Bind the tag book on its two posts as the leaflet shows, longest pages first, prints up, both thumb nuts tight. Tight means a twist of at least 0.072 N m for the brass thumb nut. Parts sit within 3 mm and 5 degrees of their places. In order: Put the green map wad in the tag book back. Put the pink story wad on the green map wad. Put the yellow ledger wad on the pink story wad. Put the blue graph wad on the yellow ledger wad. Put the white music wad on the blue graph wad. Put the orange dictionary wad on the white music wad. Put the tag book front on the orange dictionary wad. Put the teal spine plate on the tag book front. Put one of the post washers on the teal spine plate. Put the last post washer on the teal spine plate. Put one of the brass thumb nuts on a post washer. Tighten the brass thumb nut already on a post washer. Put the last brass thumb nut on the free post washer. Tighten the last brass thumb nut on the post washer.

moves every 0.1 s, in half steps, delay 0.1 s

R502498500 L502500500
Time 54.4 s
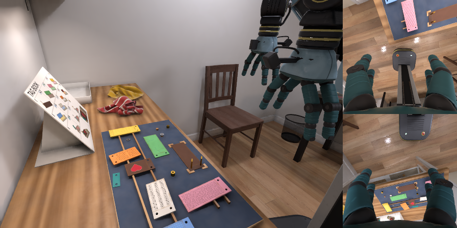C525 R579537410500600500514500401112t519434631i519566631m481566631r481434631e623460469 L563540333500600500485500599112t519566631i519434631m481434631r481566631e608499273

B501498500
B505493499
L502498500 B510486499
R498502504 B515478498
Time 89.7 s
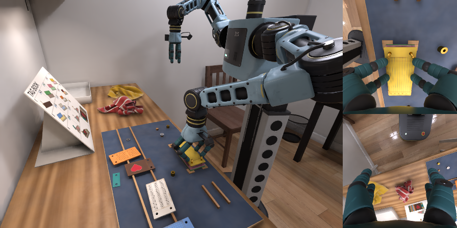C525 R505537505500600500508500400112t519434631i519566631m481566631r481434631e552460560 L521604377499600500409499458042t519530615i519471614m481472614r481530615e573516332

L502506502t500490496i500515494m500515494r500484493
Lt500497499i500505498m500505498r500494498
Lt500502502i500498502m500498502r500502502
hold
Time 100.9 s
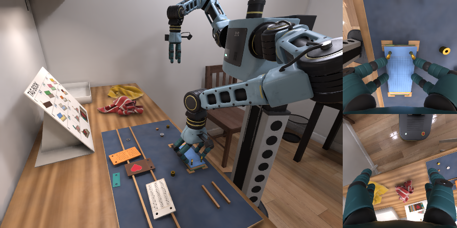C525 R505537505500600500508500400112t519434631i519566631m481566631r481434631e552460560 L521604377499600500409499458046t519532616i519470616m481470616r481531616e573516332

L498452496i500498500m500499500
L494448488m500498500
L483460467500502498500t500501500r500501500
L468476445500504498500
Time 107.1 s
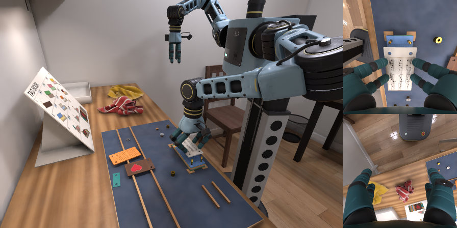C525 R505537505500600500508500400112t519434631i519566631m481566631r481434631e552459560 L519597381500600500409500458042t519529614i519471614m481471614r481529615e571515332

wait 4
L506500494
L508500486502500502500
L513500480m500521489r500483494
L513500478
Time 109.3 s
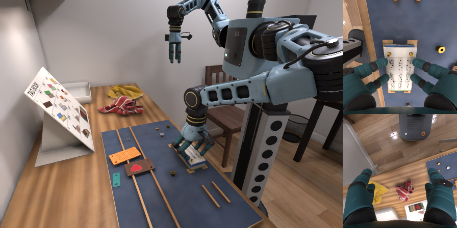C525 R505537505500600500508500400112t519434631i519566631m481566631r481434631e552460560 L520602377499600501409499458042t519529614i519471614m481471614r481529616e574515332

hold
hold
L502500500t500488494i500516493m500516492r500487496
Lt500496498i500506498m500506498r500496499
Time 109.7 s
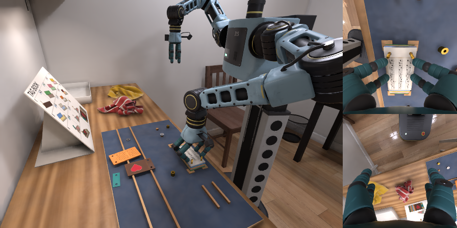C525 R505537505500600500508500400112t519434631i519566631m481566631r481434631e552459560 L520603377499600501409499458042t519529614i519471614m481471614r481529615e574516332

Lt500502502i500498502m500498502r500502502
Lt500503502i500497502
Lr500502502
Lt500501501i500498501m500498501r500502501
hold
Lr500502501
hold
L502490502r500502501
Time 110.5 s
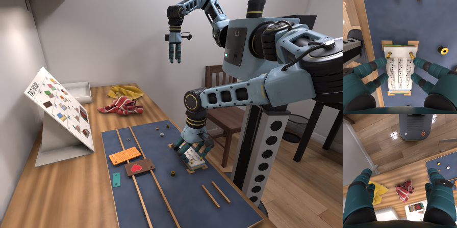C525 R505537505500600500508500400112t519434631i519566631m481566631r481434631e552459560 L520603377498600501409499458047t519532616i519469616m481469616r481531617e574516332

L502476500r500503501
L496460500500504500500r500501500
L488452502500510500500t500501500i500499501m500499500r500500499
L468458503500522500500
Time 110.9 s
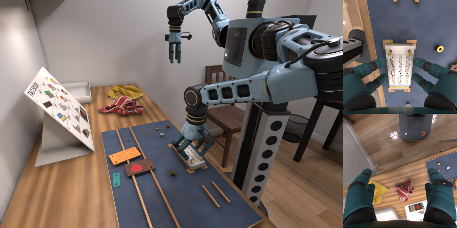C525 R505537505500600500508500400112t519434631i519566631m481566631r481434631e552459560 L520598377498600501409499460047t519532616i519468616m481469616r481532617e575514331

L440476504500540500500i500499500r500500499e450498508
L408490505498560500500m500499500
L378496506496578500500
L362496510496590500500
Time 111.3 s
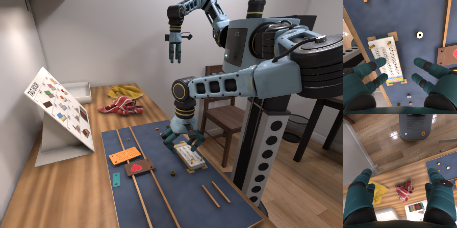C525 R505537505500600500508500400112t519434631i519566631m481566631r481434631e552460560 L506595378499600501401499489049t519533616i519468616m481468616r481532617e564515334

L354498511498596502500
L350496511498598502500
L348496511498598502500
L356500509498594502500
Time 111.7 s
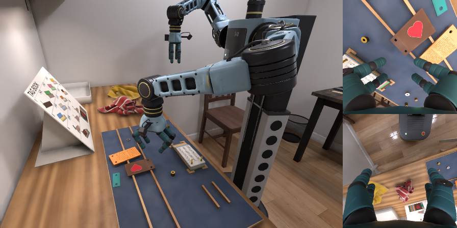C525 R505537505500600500508500400112t519434631i519566631m481566631r481434631e552460560 L480595379501600500410501544049t519533616i519467616m481468616r481532617e544517344

L370508510498586504500
L396522509498570504500
L426536506498550504500
L456538503498530504500
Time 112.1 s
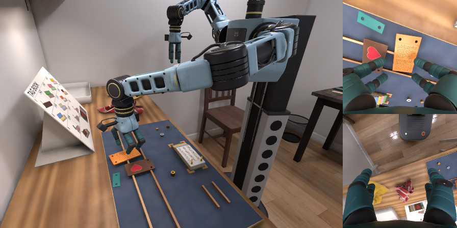C525 R505537505500600500508500400112t519434631i519566631m481566631r481434631e553460560 L461598380501600499438501578049t519533616i519467616m481468616r481532617e531521358

hold
hold
L500504500
L502502500
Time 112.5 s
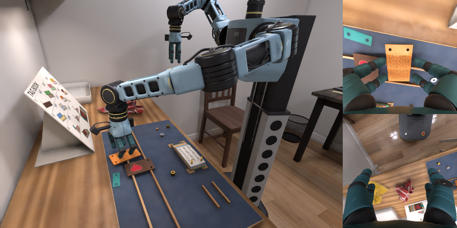C525 R505537505500600500508500400112t519434631i519566631m481566631r481434631e553460561 L458601380500600499443501582049t519533616i519467616m481468616r481532617e529523361

hold
hold
hold
L506512500
L510524500502500500500
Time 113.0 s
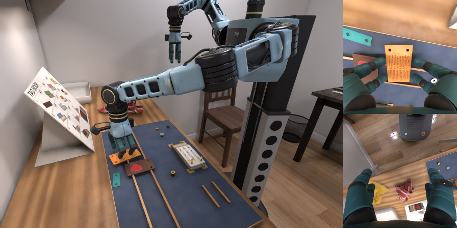C525 R505537505500600500508500400112t519434631i519566631m481566631r481434631e553460561 L458602380499600499443501582049t519533616i519467616m481468616r481532617e529523361

L508530502
L506526502
L504518502
L504510500
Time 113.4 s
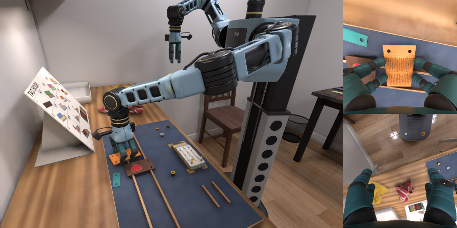C525 R505537505500600500508500400112t519434631i519566631m481566631r481434631e553460561 L459606381500600500443500582049t519533616i519468616m481468616r481532617e529525362

hold
Lr500501500
Lt500494496i500505496m500505496
Lt500499500
hold
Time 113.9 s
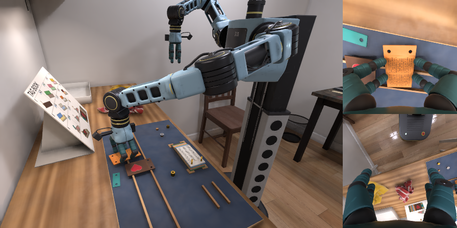C525 R505537505500600500508500400112t519434631i519566631m481566631r481434631e552460560 L459606380500600499443500582044t519530614i519470614m481470614r481533616e529525362

L502506500t500497499i500505499m500505499r500493498
Lt500497499i500504500m500504500
hold
Lm500506499
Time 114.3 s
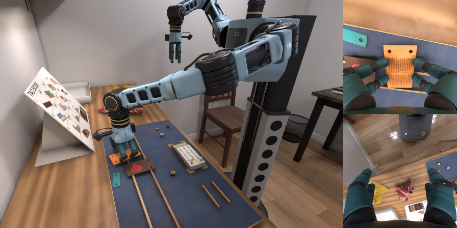C525 R505537505500600500508500400112t519434631i519566631m481566631r481434631e552460560 L459606381499600500443500582038t519529614i519475612m481470614r481530615e529525362

Lt500496497i500503498m500509496r500495498
Lt500495497i500504498m500510496r500495498
Li500504498m500511495r500494498
Lt500494498i500504499m500512495r500493498
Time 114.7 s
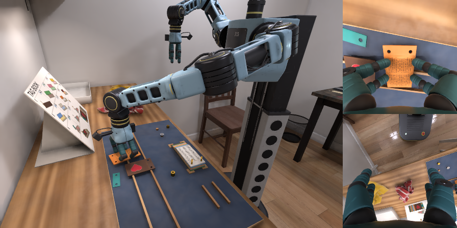C525 R505537505500600500508500400112t519434631i519566631m481566631r481434631e552460560 L459607381499600500443500582035t519529613i519477611m481470614r481529614e529525362

Lt500497499i500501500m500506498r500497499
Lt500500501i500498501m500501500r500501500
Lt500504503i500495501m500496503r500504503
Lt500506505i500494501m500494505r500506505
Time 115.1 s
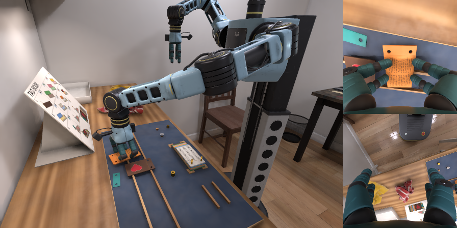C525 R505537505500600500508500400112t519434631i519566631m481566631r481434631e552460560 L459606381499600500443500582036t519529614i519478611m481471614r481529614e529525362

Lt500506504
hold
Lm500494503r500503502
L504508498m500493503r500504502
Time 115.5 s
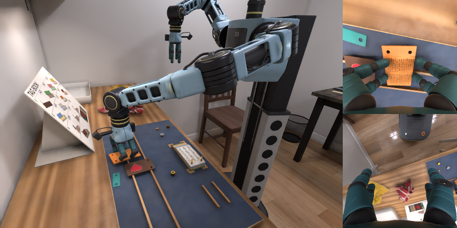C525 R505537505500600500508500400112t519434631i519566631m481566631r481434631e552460560 L459606381500600499443500582045t519535618i519474611m481469616r481532617e529525362

L504502498t500497498i500498500m500492503
L504490498r500505502
L502478498i500499500m500499500
L502466500m500505497r500504502
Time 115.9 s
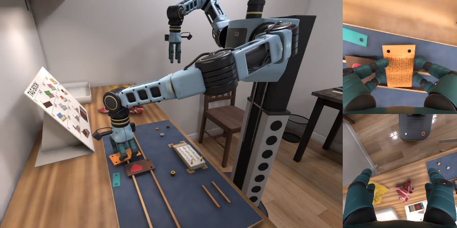C525 R504537505500600500508500400112t519434631i519566631m481566631r481434631e552460560 L459605380500600500443500582043t519532616i519473611m481462619r481536619e529524361

L502466500500500500500i500493506r500497498
L504476500i500494505r500495496
hold
Lr500498498
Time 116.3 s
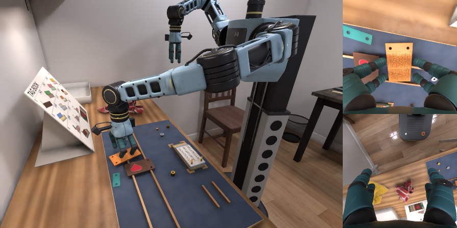C525 R505537505500600500508500400112t519434631i519566631m481566631r481434631e553460561 L459601380499600500443500582048t519532616i519468616m481467616r481533616e530523360

hold
hold
hold
hold
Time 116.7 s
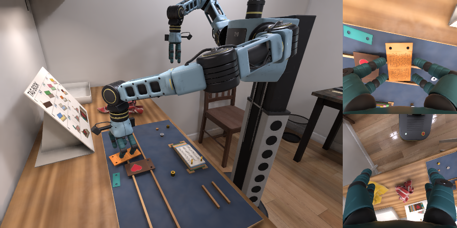C525 R505537505500600500508500400112t519434631i519566631m481566631r481434631e553460561 L459601380500600500443500582049t519532616i519467616m481467616r481532616e530522360

hold
hold
hold
hold
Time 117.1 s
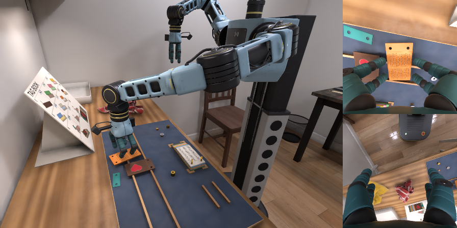C525 R505537505500600500508500400112t519434631i519566631m481566631r481434631e553460561 L459601380500600500443500582049t519532616i519467616m481467616r481532616e530522360

hold
L500512498500498498500
L498526496500496496500
L498532496500496496500
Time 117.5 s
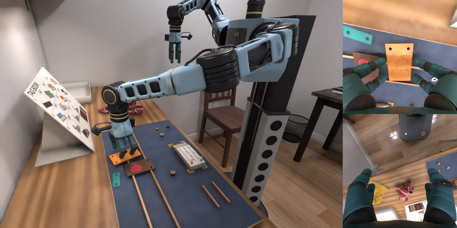C525 R505537505500600500508500400112t519434631i519566631m481566631r481434631e553460561 L459603380501600500442500581049t519532616i519467616m481467616r481532616e529523361

L500528498
L500518500
L502510500
hold
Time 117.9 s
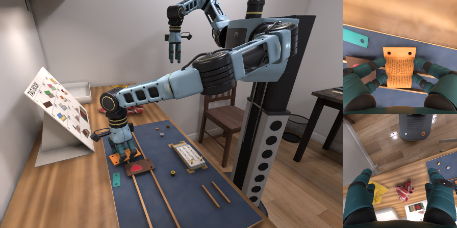C525 R505537505500600500508500400112t519434631i519566631m481566631r481434631e553460561 L458606380502600500441501581049t519532616i519467616m481467616r481532616e528525364

L502504500
hold
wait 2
Li500505495m500506495
hold
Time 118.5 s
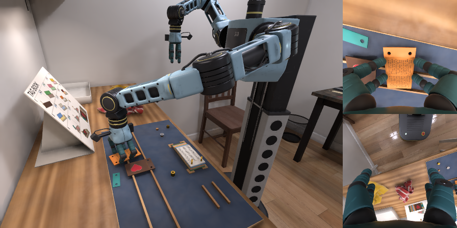C525 R505537505500600500508500400112t519434631i519566631m481566631r481434631e552460560 L458606380502600500441501581048t519532616i519468616m481468616r481532616e528526364

Li500505496
Lt500496499i500503500m500503500r500495499
Lt500495499i500505500m500505500r500492498
Lt500495498i500506499m500506499r500491497
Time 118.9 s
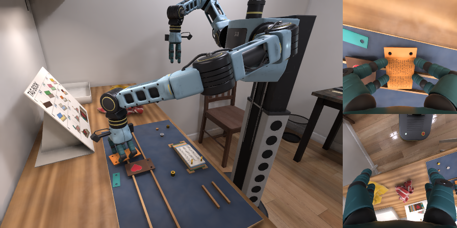C525 R505537505500600500508500400112t519434631i519566631m481566631r481434631e552460560 L458607380502600500441501581044t519531615i519471613m481471613r481532616e528526364

Lt500495498i500508497m500508498r500490497
Li500509496m500509496
L504504500500500500500t500494497i500510496m500510496r500492497
Li500511496m500511496r500491497
Lt500493497i500511495m500512495r500490496
Lt500492497i500512495r500489496
L502502500i500513495m500513495r500488496
L502492500t500491496i500514494m500514494r500487495
L504476500
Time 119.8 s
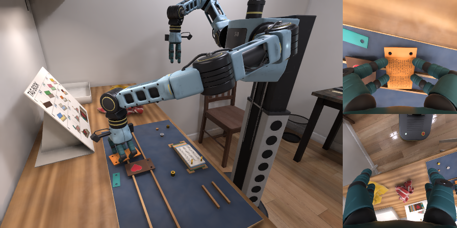C525 R505537505500600500508500400112t519434631i519566631m481566631r481434631e552460561 L458606380502600500441501581042t519530614i519472613m481471614r481530614e528526364

L514452500500492500500t500490496i500515493m500515493r500485495
L528436501500482500500t500489495i500516492m500516492r500484494e521464459
L558444500500464500500e538460439
L588460501500446500500t500488495i500518491m500518491r500483493
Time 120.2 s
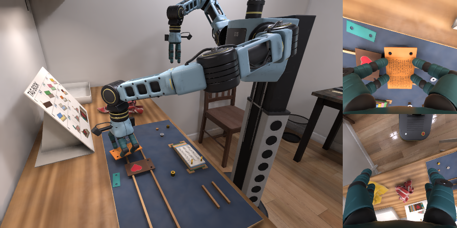C525 R505537505500600500508500400112t519434631i519566631m481566631r481434631e553460561 L462598380501600500434501575042t519530614i519472613m481471614r481530614e531520357

L618480502500426500500
L638490502500412500500t500487494i500519490m500519490r500481492
L652496503500402498500t500486494i500520490m500520489r500480491
L656498503500400498500
